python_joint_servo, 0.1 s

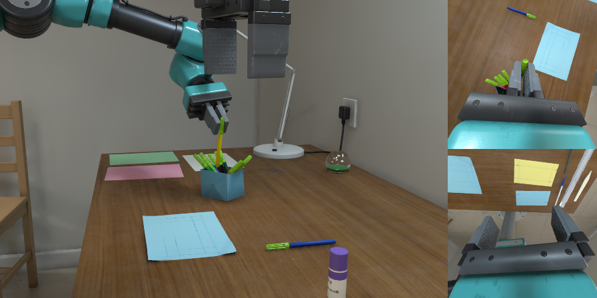R joints -5 28 91 -22 64 15, 637 -314 316, 0 0 -100, 0 -100 0, 94. L joints -1 63 46 33 70 76, 818 130 178, 5 -77 -63, -100 0 -9, 9. Camera 407 -750 327, 42 88 -21, 90 -43 0
right.servo_j([-0.084, 0.497, 1.595, -0.391, 1.113, 0.270])
right.gripper.move(0.094)
left.servo_j([-0.014, 1.103, 0.795, 0.568, 1.230, 1.335])
left.gripper.move(0.009)

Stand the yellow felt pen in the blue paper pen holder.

left.servo_j([0.013, 1.126, 0.788, 0.570, 1.231, 1.304])
left.gripper.move(0.000)
